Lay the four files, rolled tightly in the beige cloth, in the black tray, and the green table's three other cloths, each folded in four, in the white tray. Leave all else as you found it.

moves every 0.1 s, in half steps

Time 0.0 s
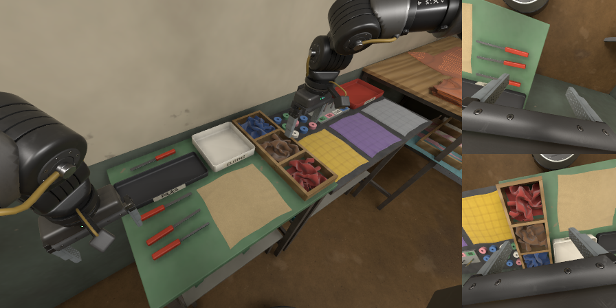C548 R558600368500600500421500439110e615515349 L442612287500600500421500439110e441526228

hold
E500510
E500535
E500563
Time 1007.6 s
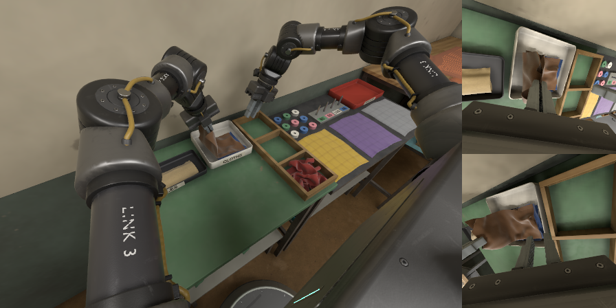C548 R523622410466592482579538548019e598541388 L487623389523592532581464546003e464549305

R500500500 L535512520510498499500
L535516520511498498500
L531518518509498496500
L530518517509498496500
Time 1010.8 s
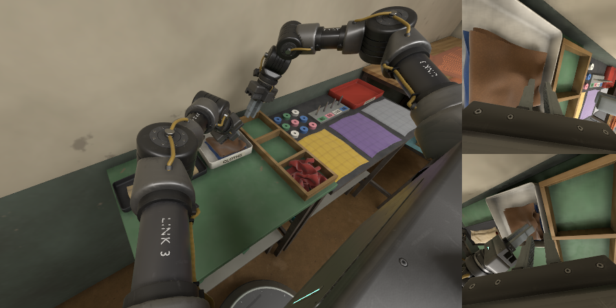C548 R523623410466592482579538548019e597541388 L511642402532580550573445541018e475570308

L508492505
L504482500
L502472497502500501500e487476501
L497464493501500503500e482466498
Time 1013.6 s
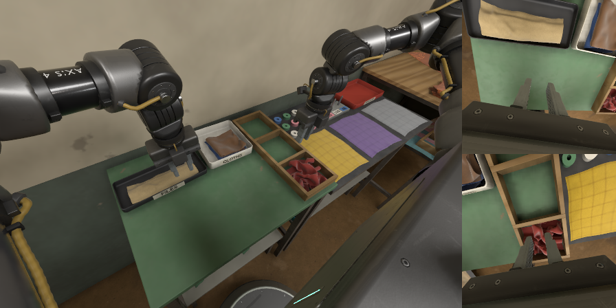C548 R568621377498600500584502554023e626531382 L472613333507599507588490546030e433529279

R519504481 L480498464e490486482
R510502492 L490500482496502502500
hold
hold
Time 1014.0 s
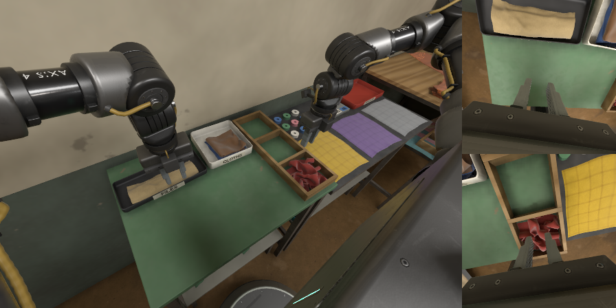C548 R570622375500600500584500555024e627530382 L469613328506600504589493545030e431527276

hold
hold
hold
R498500499500498500500
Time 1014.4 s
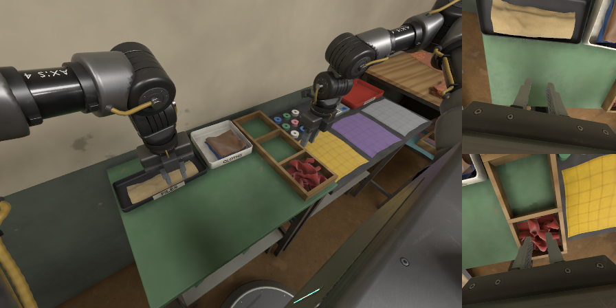C548 R570622375500600500584500555026e626530382 L469613328506600504589493545030e431527276

R498500499500496500500
R497502498500492500500
R498502496500488500500
R496502495500484500500
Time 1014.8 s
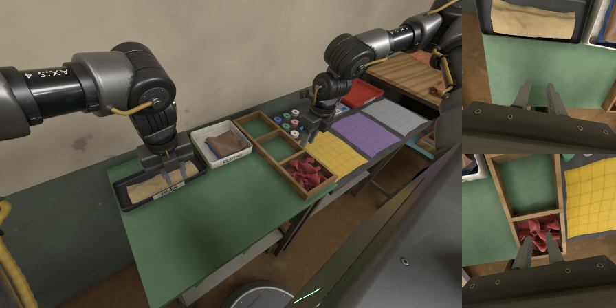C548 R570622374500600500581500559026e626530382 L469613328506600504589493545030e431527276

R494502494500480500500
R493504493500476500500
R493504493500474500497
R493506493500472500500
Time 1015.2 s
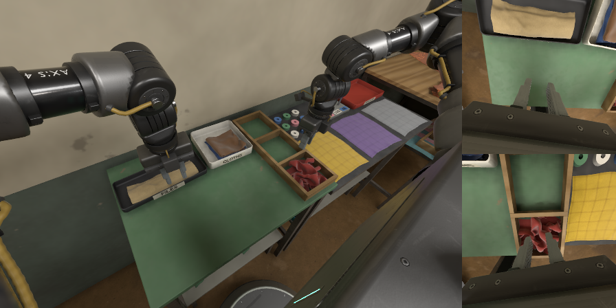C548 R568623373500600500570500572026e624531383 L469613328506600504589493545030e431527276

R493506493500468500500
R491506492502466501500
R491506492502464501500e483496501
R489508491501464498500
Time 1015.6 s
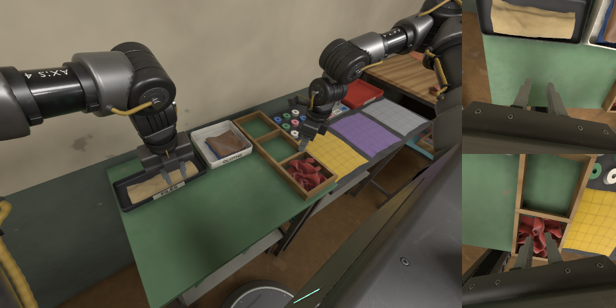C548 R566624372500600501550499587023e621531384 L469613328506600504589493545030e431527276

R489508491500462500500
R489510491502462501500
R491510492502462501500
R491510492500460500500
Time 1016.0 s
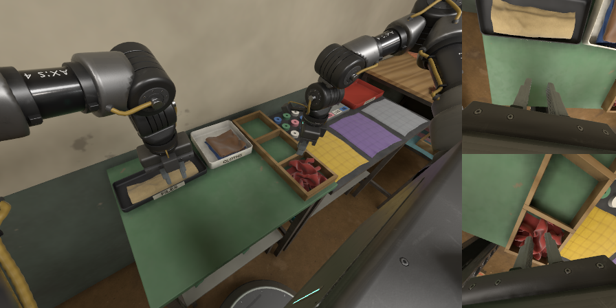C548 R564626370499600502528499596023e617531385 L469613328506600504589493545030e431527276

R489510491500460500497
R489512491502462501500
R489512491502462501500e482502503
R491512492500464500500
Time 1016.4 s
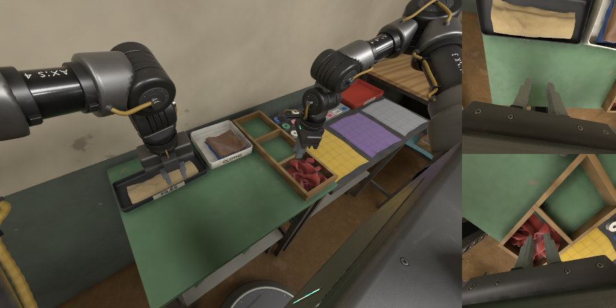C548 R562629368499600502495498600020e614533386 L469613328506600504589493545030e431527276

R493512493503466499500
R493514493503466499500
R493514493502468501500
R493516496502470501500
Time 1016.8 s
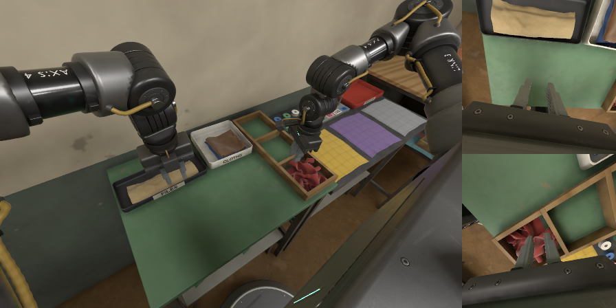C548 R560632366498600503471496595020e611534387 L469613328506600504589493545030e431527276

R496518495502472501500
R493528496502472501500
R494538494502474501500
R495536497504478500500
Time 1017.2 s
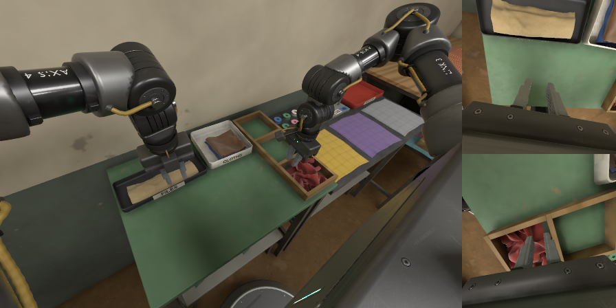C548 R559638365497600504452495587020e608539388 L469613328506600504589493545030e431527276

R498528499504484500500e488516504
R498516499502492501500e496506502
hold
hold
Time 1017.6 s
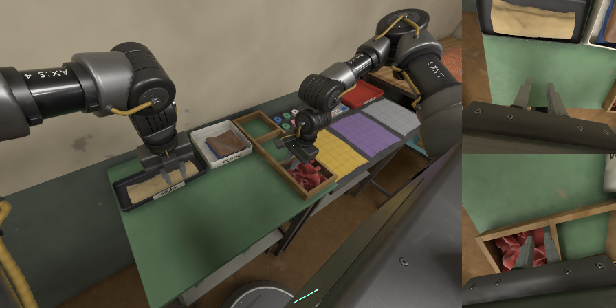C548 R559641365496600505445493583020e606542388 L469613328506600504589493545030e431527276

R501500498500500500500
hold
R500500500
R500504500
R500514500
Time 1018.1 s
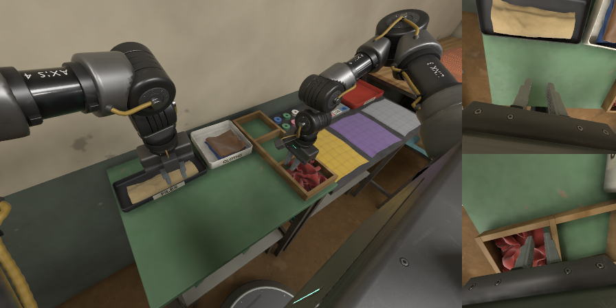C548 R559642365496600505445493583020e606542388 L469613328506600504589493545030e431527276

R502524501500500500497
R502532501
R499532502e506540506
R500528500e508538505
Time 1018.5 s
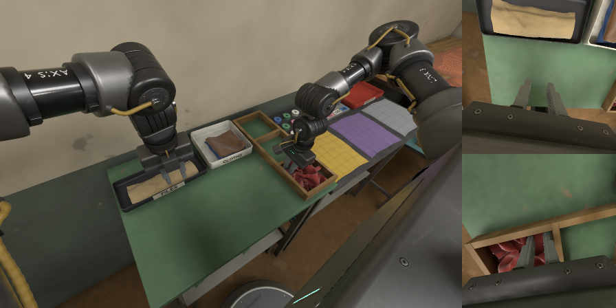C548 R559648365496600505445494583017e606548389 L469613328506600504589493545030e431527276

R500522500e505530503
R500514500e503514502
R500510500
hold
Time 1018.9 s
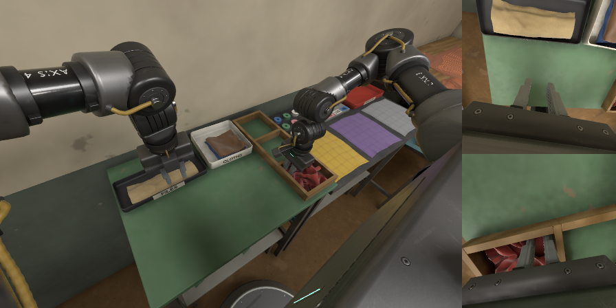C548 R559652366496600505445494583017e606552390 L469613328506600504589493545030e431527276

hold
hold
R501500498
R501502498
hold
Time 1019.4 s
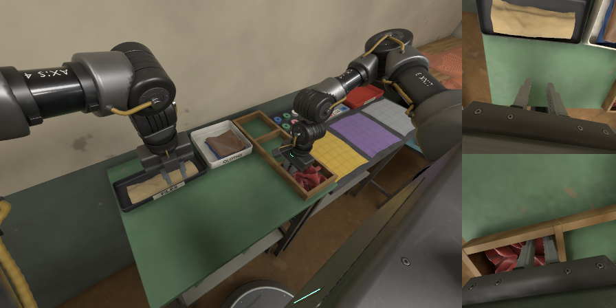C548 R559652365496600505445493583017e606552390 L469613328506600504589493545030e431527276

R500504500
hold
R500504500
hold
hold
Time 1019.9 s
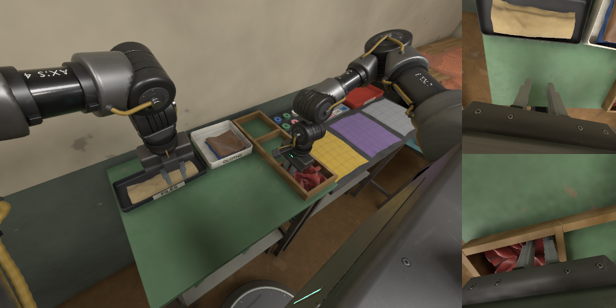C548 R559652366496600505445494583017e606553390 L469613328506600504589493545030e431527276

R500504500
L500500500
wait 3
R501504498
R502504497500500500504
R503504495
R503504495500500500509
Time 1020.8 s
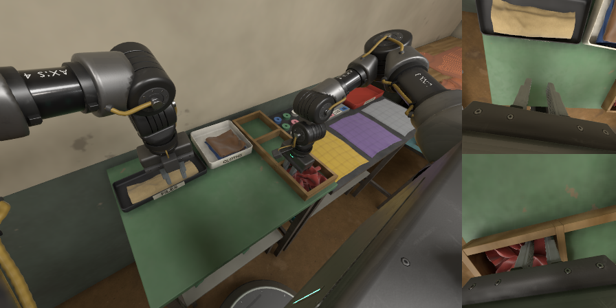C548 R559652365496600505445494583025e606553390 L469613328506600504589493545030e431527276

R503504495
R505504496500500500505
R505504496
hold
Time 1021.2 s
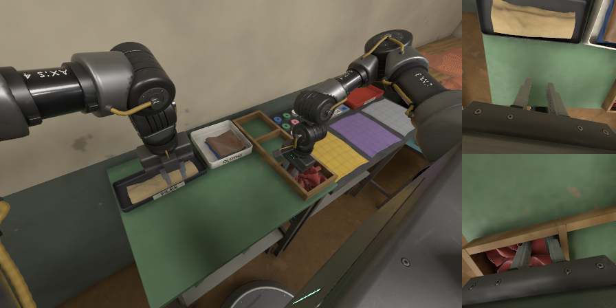C548 R560652364496600505445494583030e606553390 L469613328506600504589493545030e431527276

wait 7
R502504497
hold
R505504496498500499500
R505506496495500497500
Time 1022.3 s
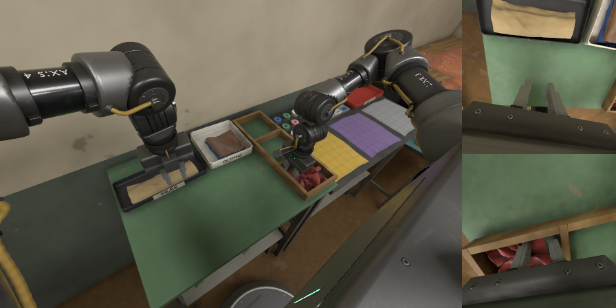C548 R560652364496600505445494583030e607553390 L469613328506600504589493545030e431527276

R504506498492500495500
R502506497490500494500
R502506497492500495500 L500500500
hold
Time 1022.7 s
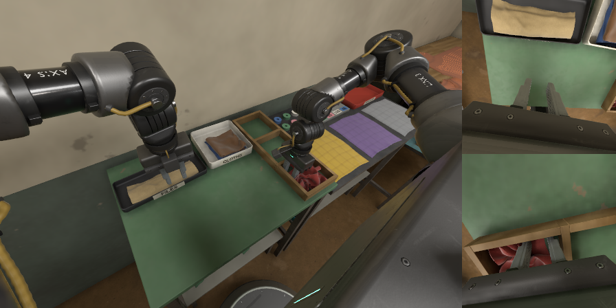C548 R560653363500600498445502584030e606553390 L469613328506600504589493545030e431527276

hold
hold
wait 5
R503504499498500499500
hold
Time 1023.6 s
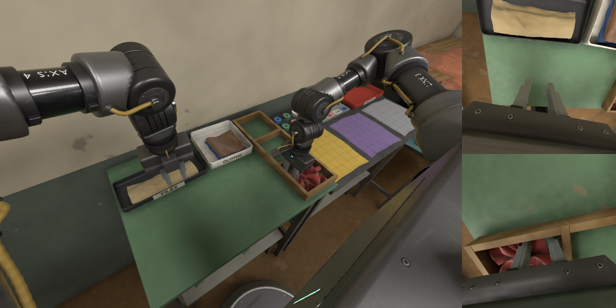C548 R560653363501600497445503584030e606553390 L469613328506600504589493545030e431527276

R500504500499500497500
hold
R500506500
hold
hold
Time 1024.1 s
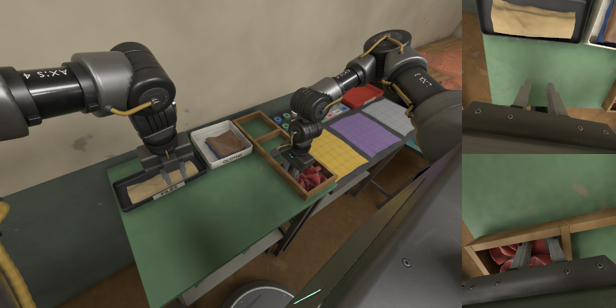C548 R560653363502600497445503584030e606553390 L469613327506600504589493545030e431527276

R501506498500500500497
R501504498
R502504497500500500494
R502504497
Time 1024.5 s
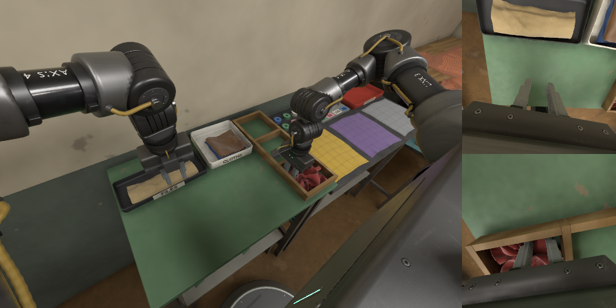C548 R561653363502600497445503584024e606553390 L469613328506600504589493545030e431527276

R504506498500500500496
R504504498
R504504498500500500497
R502506497
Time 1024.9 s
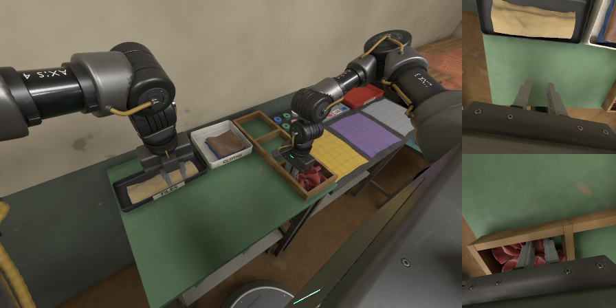C548 R561653362502600497445503584017e606553390 L469613327506600504589493545030e431527276

R502506497500500500497
R505504496
R504504498500500500497
R502506497
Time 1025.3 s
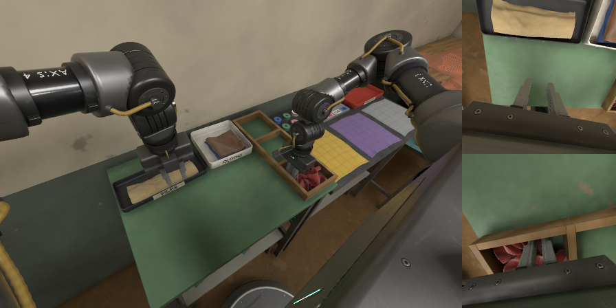C548 R561653362502600497445504584011e606553390 L469613327506600504589493545030e431527276

R502506497500500500497
hold
R503504499500500500495
R504504498
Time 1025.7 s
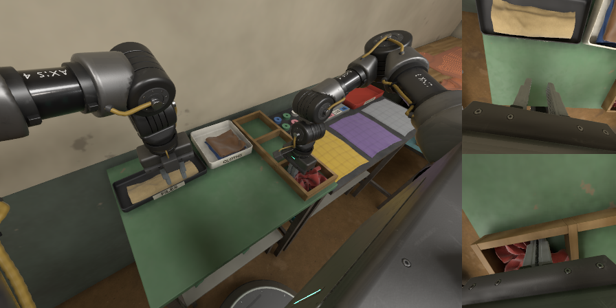C548 R562653361501600497445504584002e606553390 L469613327506600504589493545030e431527276

hold
R504506498
R505506496
hold
R504504498
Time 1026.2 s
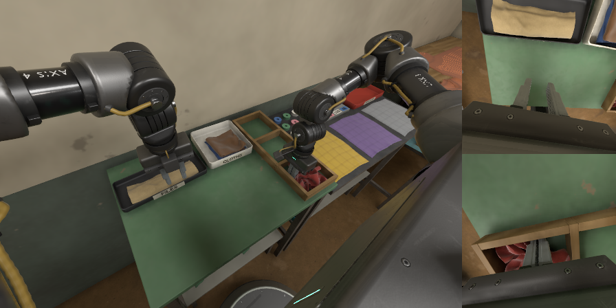C548 R562653361501600497445503584002e607553390 L469613327506600504589493545030e431527276

hold
hold
hold
R502496501
R503488499
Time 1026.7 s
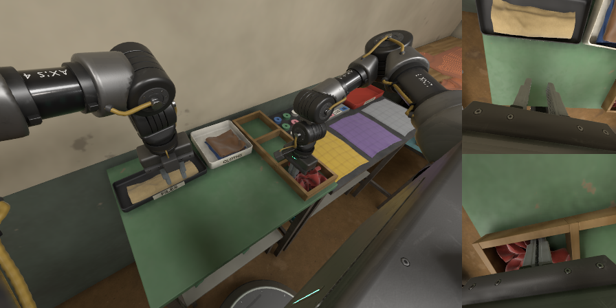C548 R562652361502600497445504584002e607553390 L469613328506600504589493545030e431527276

R503478499503500499500
R502468501504500500500
R501458503505502503500
R502450504505504503500
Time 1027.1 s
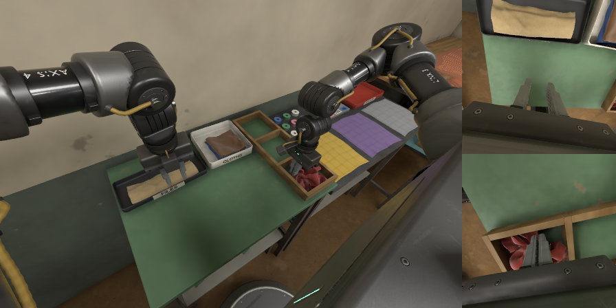C548 R563645361500600500446500584002e608549389 L469613328506600504589493545030e431527276

R506440506505508503500
R506436506505512503500
R504446505505512503500
R502460504505510503500e514466493
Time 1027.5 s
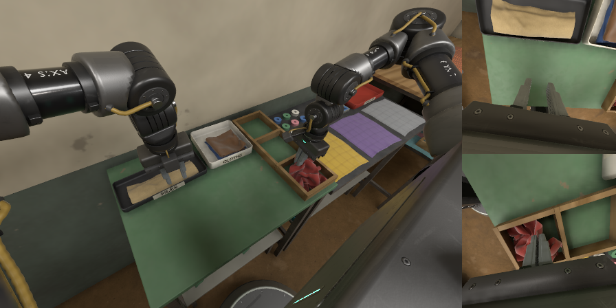C548 R564633362498600503453496588002e613540388 L469613328506600504589493545030e431527276

R503480502e508480495
Re501492498
hold
hold
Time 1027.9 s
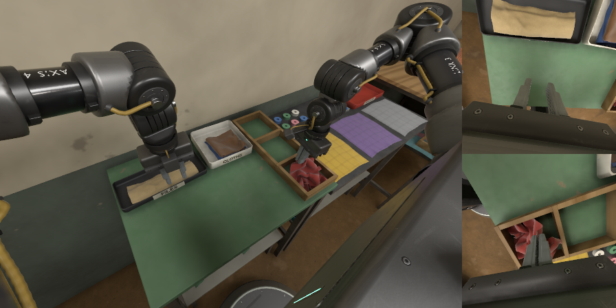C548 R564631362497600504454495589002e614537387 L469613328506600504589493545030e431527276

R499492502502504501500 L496500495
R498482503501508503500 L490500489
R498468506502514504500 L481500481501502498500
R500456507504522505500 L475500477
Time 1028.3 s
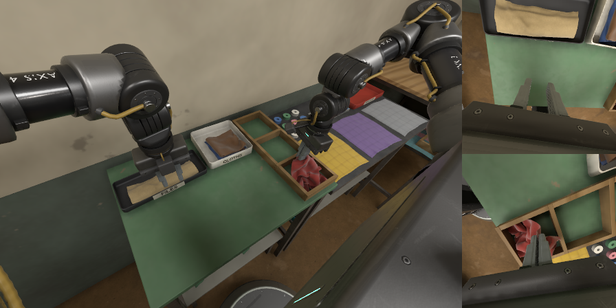C548 R564626364496600506461493592002e616535386 L467613325506600505589492544030e429527274

R498442511506528506500 L467500470501504498500
R497434512505530508500e527444477 L463498465501506498500
R498430515505534508500e528430471 L460498463
R498426515505536510500e532440468 L459500460501504498500
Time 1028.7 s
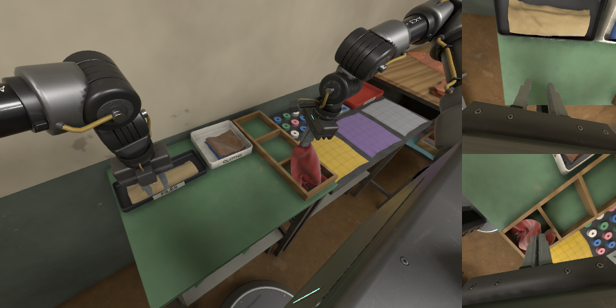C548 R563612367492599511484488598002e621524381 L459613318507600505590491542030e423527266

R496426514505536510500e532454473 L461500461503506499500
R496430514505534510500e529462476 L464500463503506499500
R494432513502534511500e523464475 L465500466501504498500
R494436510502532511500e522456469 L467502467501504498500
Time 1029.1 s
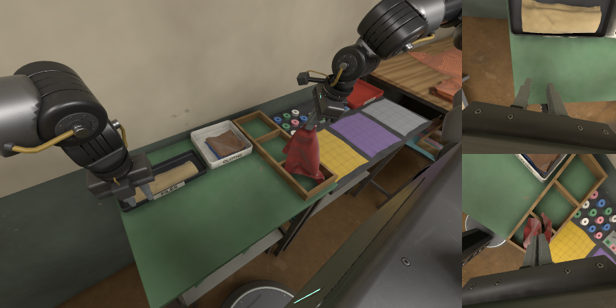C548 R563599369487598516507485599002e627515376 L452613311509599506592490538030e417528255

R490434508504530512500e518448464 L468504465501504498500
R490432505506530513500e516452463 L469504463501506498500
R486430503507530514500 L468504461501506498500
R486428503506530516500 L468504461503506499500
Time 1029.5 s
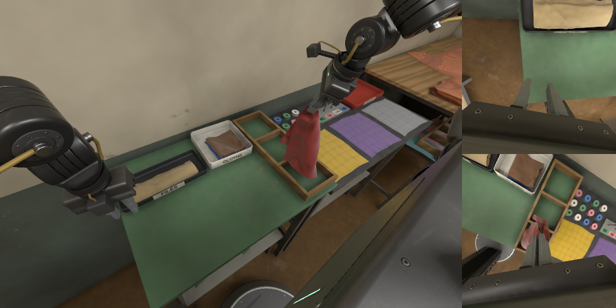C548 R560583370481595524533483593002e631506368 L444614302510599507593488534030e412529245

R483430504505530515500 L469504463
R482432503504530517500 L472506463500504500500
R481440500504528517500 L474506467500506500500
R481448497502528515500 L478506472501504498500
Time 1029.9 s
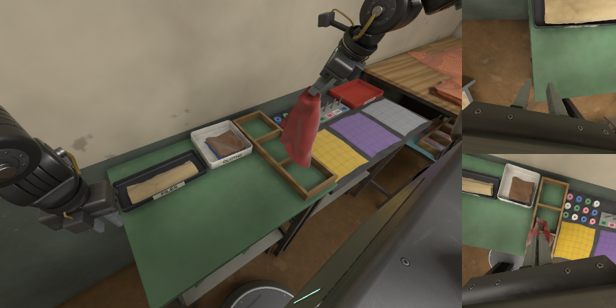C548 R556569371476592531554486583002e633500363 L438615295511599508594487531030e409531236

R481460497500528514500e492472479 L484504480501502498500
R480472494497526512500 L491502487
R476484489495524511500 L496500495500502500500
R469492482494524510500 L498500499
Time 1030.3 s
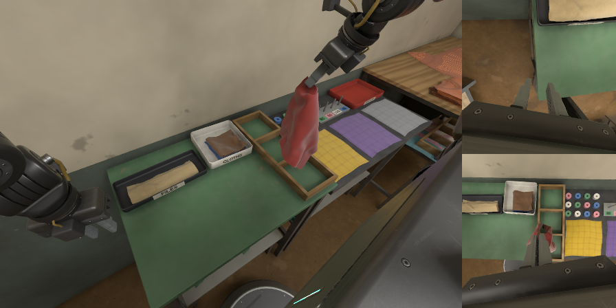C548 R551564369474590534570493571002e630495359 L436615293512599508595486529030e408533231

R457496475494524510500
R446496466492524509500
R435496456492524509500e427462480
R431496451493522507500e416466482
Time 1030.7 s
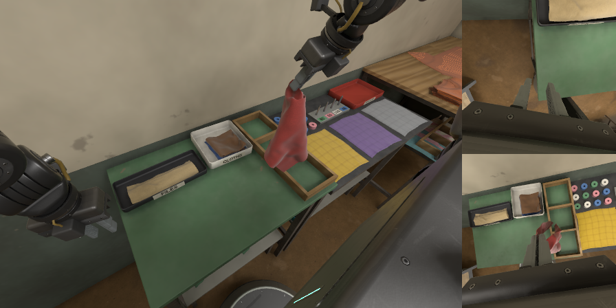C548 R540563361474591534582501558002e617488357 L436616293512599508595487529030e408533231

R429496448495522508500e412472482
R427496446495520508500
R429498448495518508500
R432498450495518508500
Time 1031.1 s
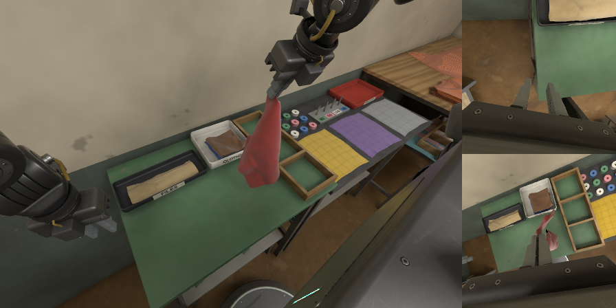C548 R524563350474590534589508545002e598483352 L436616293512599508595487529030e408533231

R439500451496516507500
R444500455494514506500e435488468
R443502456493514507500e439490468
R441504455495514508500
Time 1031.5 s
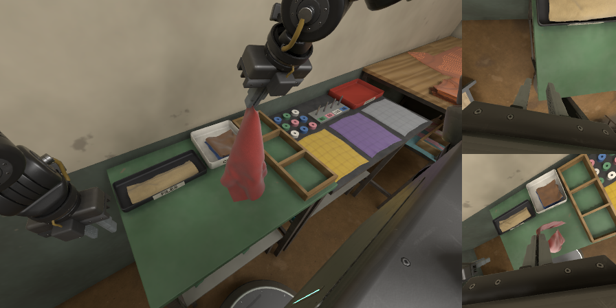C548 R511563341474591533593514534002e584480346 L436616293512599508595487529030e407532231

R440508452495512508500
R439510451494510510500
R439510451491510511500
R442510453492510509500
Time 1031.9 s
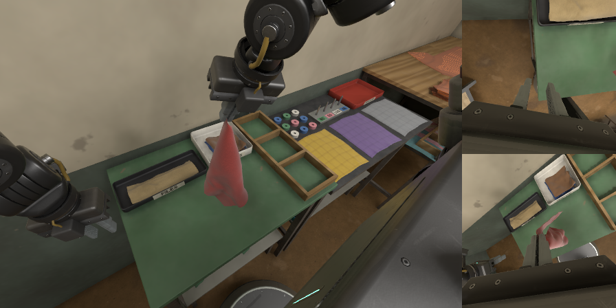C548 R500565332471590531594521527002e570481341 L436616293512599508595486529030e407532231

R446512458492510509500e451508473
R449512460494508510500
R458510466495508508500
R466508471494506506500
